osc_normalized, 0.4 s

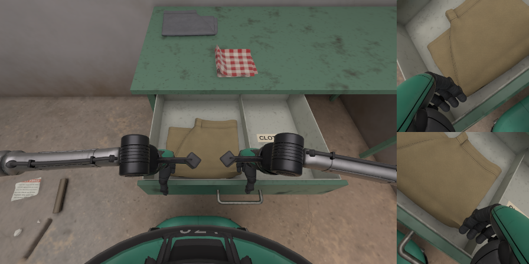R 272 -136 794, -37 2 -93, 93 6 -37, 60, tips 15 9 124, 21 84 125, 4 85 125, -13 85 122, -28 87 109. L 268 88 795, -38 -2 -92, -92 7 38, 60, tips 15 -9 124, 21 -84 125, 4 -85 125, -13 -85 122, -27 -87 109. Base. Head 0 52. Camera 120 0 1299, 53 0 -85, 0 -100 0

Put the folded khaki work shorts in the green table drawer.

[-0.003, 0.002, -0.173, 0.000, 0.000, 0.000, -0.24, 0.000, 0.000, 0.000, 0.000, 0.000, 0.000, 0.000, 0.000, 0.000, 0.000, 0.000, 0.000, 0.000, 0.000, 0.000, -0.001, -0.002, -0.171, 0.000, 0.000, 0.000, -0.26, 0.000, 0.000, 0.000, 0.000, 0.000, 0.000, 0.000, 0.000, 0.000, 0.000, 0.000, 0.000, 0.000, 0.000, 0.000, 0.000, 0.000, 0.000, 0.000, 0.000]
